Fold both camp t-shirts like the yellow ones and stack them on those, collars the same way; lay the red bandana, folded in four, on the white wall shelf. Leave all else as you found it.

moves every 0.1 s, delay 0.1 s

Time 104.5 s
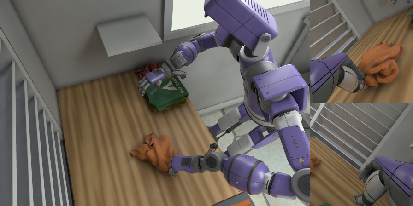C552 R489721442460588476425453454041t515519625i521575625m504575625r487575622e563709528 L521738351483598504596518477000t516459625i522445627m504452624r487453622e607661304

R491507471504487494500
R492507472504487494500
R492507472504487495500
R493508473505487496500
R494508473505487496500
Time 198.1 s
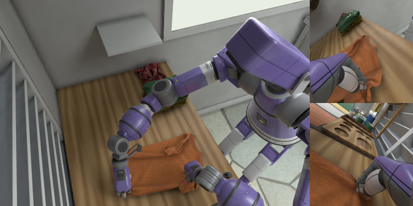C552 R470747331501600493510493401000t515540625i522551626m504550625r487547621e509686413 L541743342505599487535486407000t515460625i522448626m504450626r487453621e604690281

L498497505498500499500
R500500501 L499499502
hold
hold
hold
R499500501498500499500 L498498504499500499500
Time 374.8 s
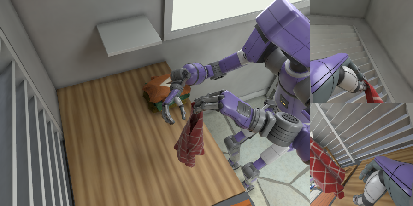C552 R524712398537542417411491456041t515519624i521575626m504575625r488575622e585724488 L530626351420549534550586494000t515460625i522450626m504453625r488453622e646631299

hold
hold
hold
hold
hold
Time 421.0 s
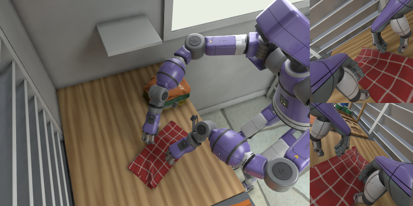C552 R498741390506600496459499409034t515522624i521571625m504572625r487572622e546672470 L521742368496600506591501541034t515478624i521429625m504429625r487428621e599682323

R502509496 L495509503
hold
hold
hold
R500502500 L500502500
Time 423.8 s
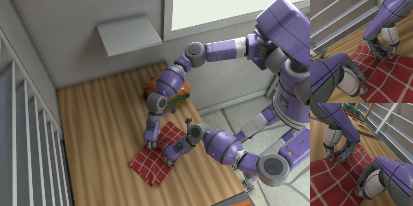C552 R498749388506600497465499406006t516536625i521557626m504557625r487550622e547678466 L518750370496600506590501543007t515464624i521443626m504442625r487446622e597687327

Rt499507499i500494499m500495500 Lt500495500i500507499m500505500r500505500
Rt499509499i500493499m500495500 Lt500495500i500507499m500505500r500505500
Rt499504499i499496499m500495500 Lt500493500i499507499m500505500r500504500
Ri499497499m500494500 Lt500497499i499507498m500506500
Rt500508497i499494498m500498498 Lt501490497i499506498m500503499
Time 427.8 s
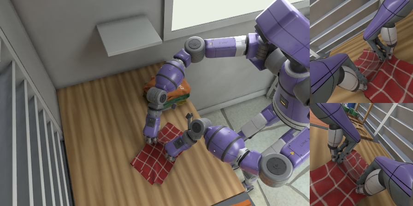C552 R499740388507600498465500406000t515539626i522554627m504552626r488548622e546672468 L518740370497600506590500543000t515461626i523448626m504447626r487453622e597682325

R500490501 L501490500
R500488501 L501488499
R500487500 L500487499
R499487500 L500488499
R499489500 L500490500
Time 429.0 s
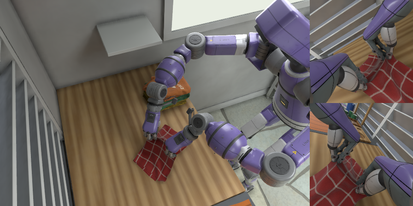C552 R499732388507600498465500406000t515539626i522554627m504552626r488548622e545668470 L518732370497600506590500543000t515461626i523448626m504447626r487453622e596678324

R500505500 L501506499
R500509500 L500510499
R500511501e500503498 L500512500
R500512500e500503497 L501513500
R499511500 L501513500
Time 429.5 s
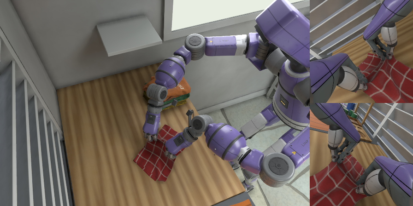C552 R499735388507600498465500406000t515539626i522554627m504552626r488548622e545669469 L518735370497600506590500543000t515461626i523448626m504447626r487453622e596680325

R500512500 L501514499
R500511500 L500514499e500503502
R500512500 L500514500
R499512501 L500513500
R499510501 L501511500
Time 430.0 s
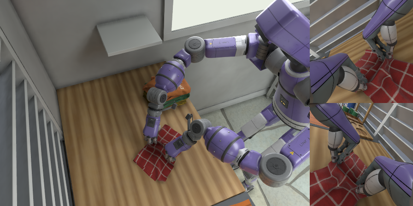C552 R499741387506600498465500406000t515539626i522554627m504552626r488548622e546672468 L517742370497600506590500543000t515461626i523448626m504447626r487453622e597682326

R500506500 L501508500
R500503500
hold
hold
hold
R499497500 L500498499
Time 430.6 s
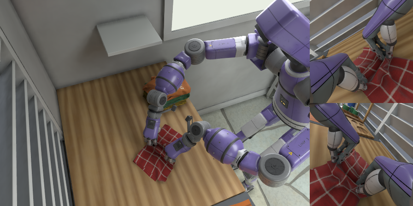C552 R499744388507600498465500406000t515539626i522554627m504552626r488548622e546674467 L518745370497600507590500543000t515461626i523448626m504447626r487453622e597684326

R499494500 L500495499
R500491501 L501491500
R500488501 L501489500
R500489501 L501490500
R499492500 L500493500
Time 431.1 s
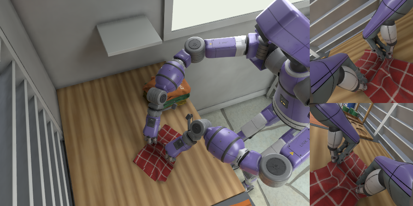C552 R499740388506600498465500406000t515539626i522554627m504552626r488548622e546672468 L518741370496600506590500543000t515461626i523448626m504447626r487453622e597683326

R499496500 L500496500
hold
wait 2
Lt501484494i498509497m500503498r500497500
Lt500500498i499494500m500491500r499488501
Lt500519499i499480501m500483500r498472501
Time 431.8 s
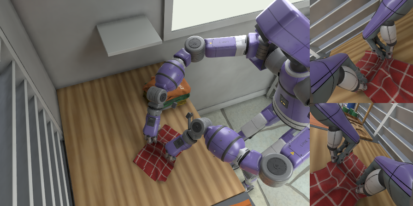C552 R499739388507600498465500406000t515539626i522554627m504552626r488548622e546671468 L518740370497600506590500543000t515461626i523448626m504446626r487453622e597682326

Lt500526499i500473500m501480500r499472500
L500500500i499477498m500483500r501481499
Li499488498m500489499r502491499
hold
Lm500498500
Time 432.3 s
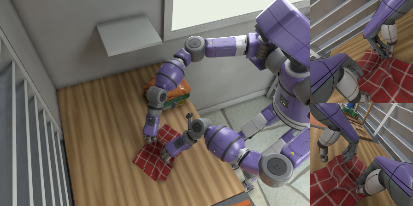C552 R498739388506600498465500406000t515539626i521554627m504553626r488548622e546671468 L518740370497600506590500543049t515486625i521421626m504422626r487421622e597682325

hold
hold
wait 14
L499501500500499500500t500505500i500495500m500495500r500495500
L499501500501498500500t500510500i500490500m500489500r500489500
L499501500501497500500i500491500r500491500
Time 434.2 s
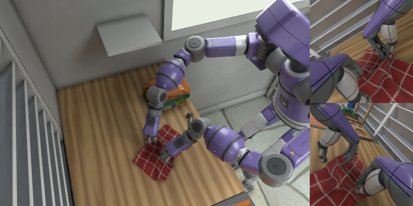C552 R499739388506600498465500406000t515539626i521554627m504553626r488548622e546671468 L518740370497600506590500544058t515490625i521417626m504417626r488416622e597682326

L500501500501497501500
L500501501501497501500m500499500
hold
L499501501501498500500
L499502500501497500500
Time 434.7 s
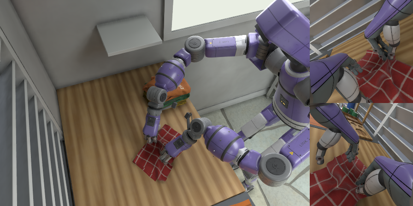C552 R499739388506600498465500406000t515539626i521554627m504553626r488548622e546671468 L517740370495600508588500548073t515497624i521410626m504409626r488409622e597683326

L499504500501497501500
L499507500501498501500
L499511500501497500500
L499513501501496500500e498504505
L500511501500496501500
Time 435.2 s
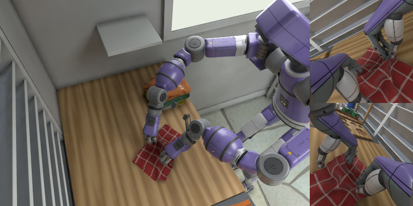C552 R499739388506600498465500406000t515539626i521554627m504553626r488548622e546671468 L517744370494599510585500553073t515497624i521410626m504409626r488409622e596685328

L500509500500497501500
L500505500
hold
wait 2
Lt500495500i500504500m500505500r500504500
hold
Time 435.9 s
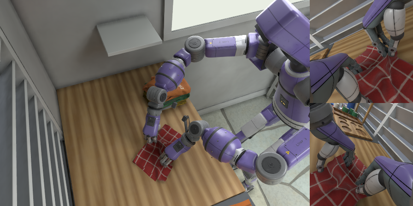C552 R499739388506600498465500406000t515539626i521554627m504553626r488548622e546671468 L517747370493599510583500556072t515497624i521410626m504410626r488409622e596687329

Lt500495500i500504500m500505500r500505500
Lt500496500i500504500m500505500r500505500
Lt500496500i500504500m500505500r500505500
Lt500496500i500504500m500505500r500505500
Lt500496500i500505500m500505500r500505500
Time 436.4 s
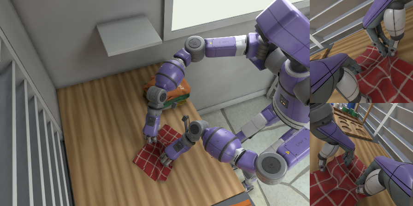C552 R499739388506600498465500406000t515539626i521554627m504553626r488548622e546671468 L517747370493599510583500556058t515490624i521416626m504418626r488417622e596687329

Lt500496500i500505500m500505500r500505500
Lt500496500i500505500m500506500r500505500
Lt500496500i500505500m500506500r500505500
Lt500496500i500505500m500506500r500505500
Lt500496500i500506500m500506500r500506500
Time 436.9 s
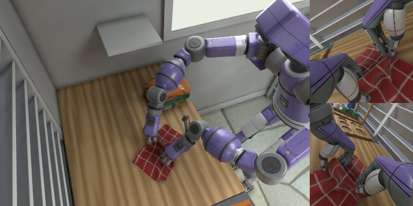C552 R499739388506600498465500406000t515539626i521554627m504553626r488548622e546671468 L517747370493599510583500556044t515484624i521424626m504426626r488425622e596687329

Lt500496500i500506500m500506500r500505500
Lt500495500i500506500m500506500r500506500
Lt500495500i500506500m500506500r500506500
Lt500495500i500506500m500506500r500506500
Lt500495500i500506500m500506500r500506500
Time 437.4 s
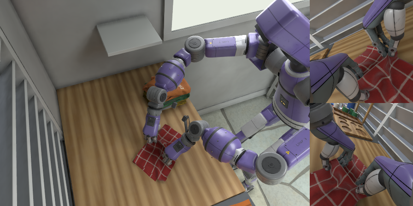C552 R499739388506600498465500406000t515539626i521554627m504553626r488548622e546671468 L517747370493599510583500556028t515478625i521433626m504436626r488434622e596687329

Lt500495500i500506500m500506500r500506500
Lt500495500i500506500m500506500r500506500
Lt500494500i500506500m500506500r500506500
Lt500494500i500507500m500506500r500506500
Lt500494500i500507500m500506500r500506500
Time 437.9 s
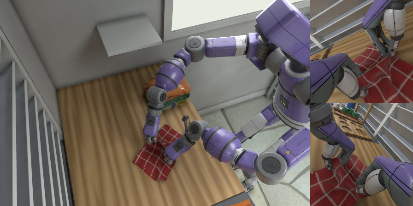C552 R499739388506600498465500406000t515539626i521554627m504553626r488548622e546671468 L517747370493599510583500556009t515469625i521443626m504446626r488444622e596687329

Lt500494500i500507499m500506499r500506499
Lt500494500i500507498r500506499
Lt500493499
Lt500495499i500503499r500502500
Lt500489497i499507498m501504498
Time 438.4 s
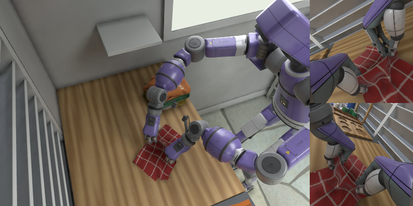C552 R499739388506600498465500406000t515539626i521554627m504553626r488548622e546671468 L517747370493599510583500556001t515466626i521449626m504451626r488452621e596687329

Lt501484494i499510496m501506497
Lt501481494i499512496m501507497
Lt501480493
hold
hold
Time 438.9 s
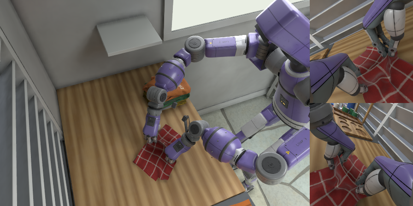C552 R499739388506600498465500406000t515539626i521554627m504553626r488548622e546671468 L517747370493599510583500556000t516465625i522450626m504451627r488453621e596687329

hold
hold
hold
hold
hold
hold
L500501500
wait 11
R500496500 L500497500
R500492500 L500493500
R500487500 L500488500
R500485500 L500484500
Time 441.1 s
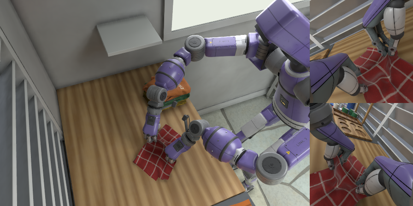C552 R499735388506600498465500406000t515539626i521554627m504553626r488548622e545670469 L517745370493599510583500556000t516465625i522450626m504451627r488453621e596686328

R500483500e499488502 L500483500
R500482500 L500483500
R500483500 L500482500
R500484500 L500483499
R499486500 L499486499e498490498
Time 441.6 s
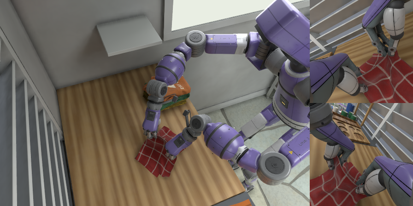C552 R499727388506600498465500406000t515539626i521554627m504553626r488548622e545665470 L517736370493599510583500556000t516465625i522450626m504451627r488453621e596683327

R500491500 L500491500
R500496500 L500495500
R500498500
hold
hold
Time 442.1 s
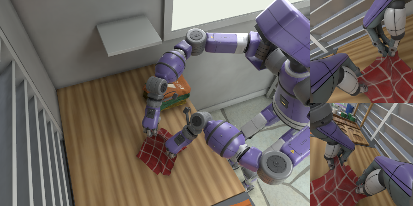C552 R499724388506600498465500406000t515539626i521554627m504553626r488548622e545663471 L517732370493599510583500556000t516465625i522450626m504451627r488453621e595680326

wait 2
R500495500e501504501 L500495500e503507502
R500486500e503507502 L499487500e506511506
R499479500500500501500e505504500 L499479500500500501500e508506509
R499473500e507499498 L499473500e508500511
R500471500e507494496 L500471500499500501500e507496512
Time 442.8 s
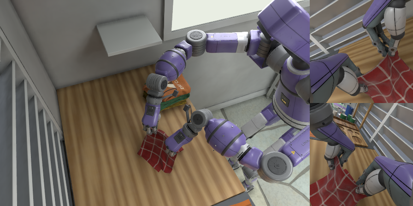C552 R498717388506600497465500406000t515539626i521554627m504553626r488548622e546665471 L516726370492599510583501556000t516465625i522450626m504451627r488453621e597682328

R500475500500500500500e507491495 L500475500e507492511
R500478500499500501500e507489494 L500479500e507488510
R500478500e508487493 L500478500e507486511
R500479500e509485491 L500479500500500501500e508486512
R500479499e510484489 L500480500e509485513
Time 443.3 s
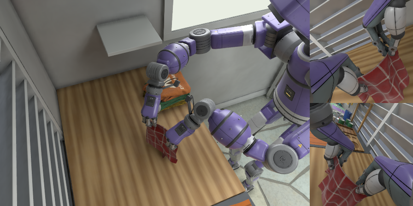C552 R498702388505600496465498406000t515539626i521554627m504553626r488548622e551658467 L516711370491599509583502556000t516465625i522450626m504451627r488453621e602675336

R500479500e512484487 L500479500e509485515
R500482500e514485485 L501481500e510486518
R501488500501500500500e515485481 L501487501500500499500e511487520
R501495500501500499500e517485477 Le511488522
R501504500501500498500e513495481 L501503500500500498500e509499519
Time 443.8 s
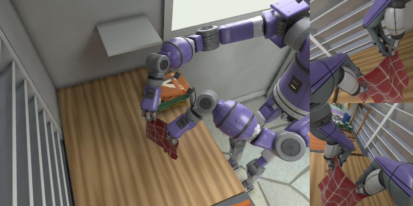C552 R498692388505600497465499406000t515539626i521554627m504553626r488548622e559649458 L516701370492599509583502556000t516465625i522450626m504451627r488453621e608667346

R501508500e505503491 L502507500e504507510
L501506500
L498494500
hold
hold
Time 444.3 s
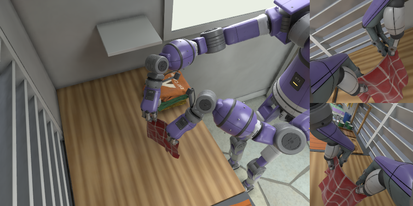C552 R498694388507600497465500406000t515539626i521554627m504553626r488548622e561650455 L517703370493599510583500556000t516465625i522450626m504451627r488453621e609669349

hold
hold
hold
hold
hold
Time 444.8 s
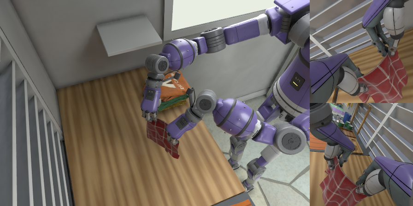C552 R499694388507600497465500406000t515539626i521554627m504553626r488548622e561650455 L517703370493599509583500556000t516465625i522450626m504451627r488453621e609669349

hold
hold
hold
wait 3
R500498500 L500498500
R499492501498502501500 L499492500500501502500
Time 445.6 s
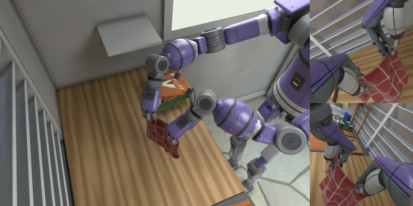C552 R499694388506600497465500406000t515539626i521554627m504553626r488548622e561650455 L517703370493599509583500556000t516465625i522450626m504451627r488453621e609669348

R498485501496503502500 L498485499499502504500
R497477500494505503500 L497476499497502507500
R496469500491507504500 L496469499496503509500
R495465500490507505500 L496466499496504510500
R495466500491507506500 L496466499496504510500
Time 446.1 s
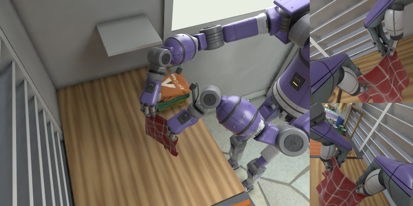C552 R497684387501599488459490410000t515539626i521554627m504553626r488548622e560650462 L515693370484598506584510553000t516465625i522450626m504451627r488453621e609668346

R496467500491507506500 L496467499496504510500
R496467500491507506500 L495466498496504510500e499491490
R496466500491508506500 L495467499496504510500e499490490
R495466499491508506500 L496467499497504510500
R495466500492507506500 L496466498497504510500
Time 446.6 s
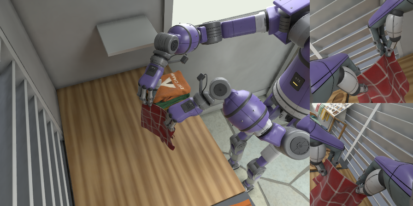C552 R494664387486595471448468421000t515539626i521554627m504553626r488548622e560650471 L511673369464593501584532544000t516465625i522450626m504451627r488453621e609663340

R496467500492507507500 L496467498497504510500
R496467499492507507500 L495467498497504510500
R496468499492508507500 L495467498497504510500
R496466499492508508500 L495467498497504510500
R496468499493507508500 L496468498497504510500e501490492
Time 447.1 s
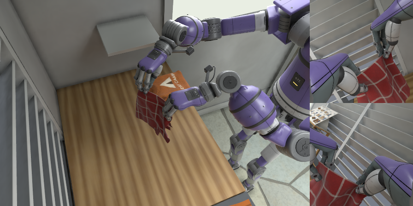C552 R491645386469587461443450435000t515539626i521554627m504553626r488548622e560648474 L508654368447585499579550536000t516465625i522449626m504451627r488453621e609659337

R496467499493507508500 L496467498497505511500e501490491
R496467499493508508500e499494499 L496467498498505511500e501491493
R496468499493508508500 L496469498498505510500
R496467499494508508500 L495467498498505510500
R496468499494508509500 L495467498498505510500
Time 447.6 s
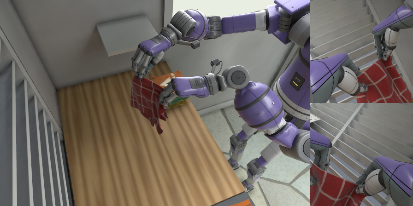C552 R488629385453576456443435449000t515539626i521554626m504553626r488548622e560646473 L506637367433574500572564527000t516465625i522449626m504451627r488453621e609655334

R496468499494508509500 L496468498498504510500
R497474499495506507500 L497475498498503509500
R498481499497505505500 L497482498498503507500
R499491499 L498491499
R499497500499501501500
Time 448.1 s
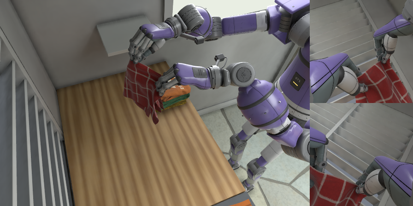C552 R486613385437565456447424463000t515539626i521553626m504553627r488548622e559644468 L503622366422562503561577519000t516465625i522449626m504451626r488453621e608651333

hold
hold
hold
L501500500
Re501505494
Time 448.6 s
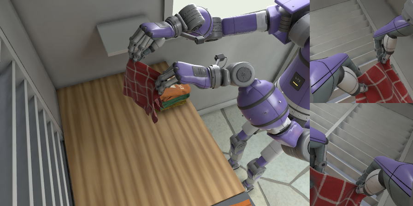C552 R486613385437564456447423464000t515539626i521553626m504554627r488548622e559645468 L503621366422562503561577519000t516465625i522449626m504451626r488453621e608651333

Re503515483
Re505520475
Re507520471
Re509517469
Re510515468
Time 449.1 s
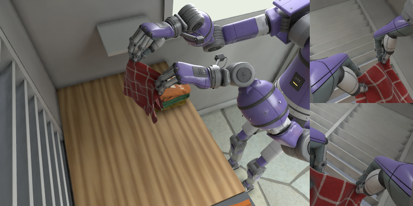C552 R486613385437564456447423463000t515539626i521553626m504554627r488548622e561652458 L503622366422562503561577519000t516465625i522449626m504451626r488453621e608651333

Re511512466
Re513509465
R500499500e513505466
Re510503475
hold
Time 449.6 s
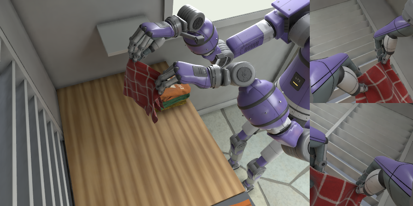C552 R486613385437564456447423463000t515539626i521553626m504554627r488548622e567658441 L503621366422562503561577519000t516465625i522449626m504451626r488453621e608651333

hold
hold
hold
hold
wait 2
B502498497
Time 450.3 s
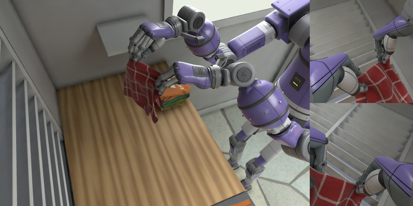C552 R486613385437564456447423463000t515539626i521553626m504554627r488548622e568658438 L503621366422562503561577519000t516465625i522449626m504451626r488453621e608651333

B506493490
R498501501 B511486480
B516479471
B520473463
B523470458
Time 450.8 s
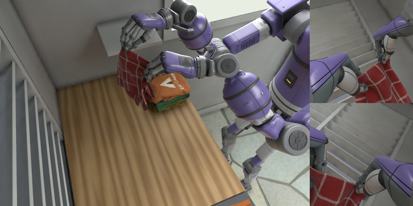C552 R474613405434564462444423468000t515539626i521553626m504554627r488548622e561658451 L490621385422562510563577514000t516465625i522449626m504451626r488453621e592651343

B526467454
B527465451
B527465451
B526465452
B524468456
